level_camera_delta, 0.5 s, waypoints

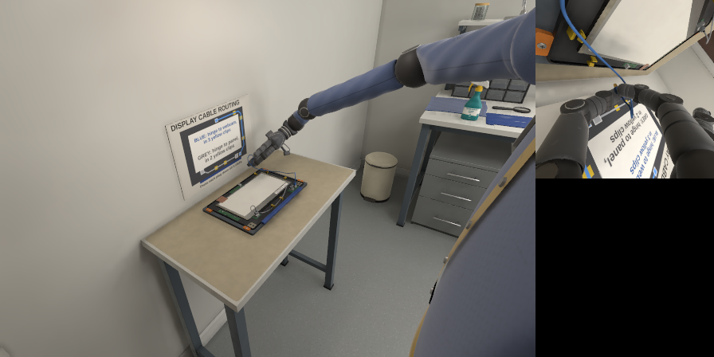R -94 558 1046, -75 45 -49, 22 -53 -82, 54, tips 0 -17 178, 15 -3 167, -15 122 159. Base. Camera 1468, -3 52 85, 100 5 0

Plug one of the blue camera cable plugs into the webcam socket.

R466519454499498501486t500509497i500489493m500500500 B500500500
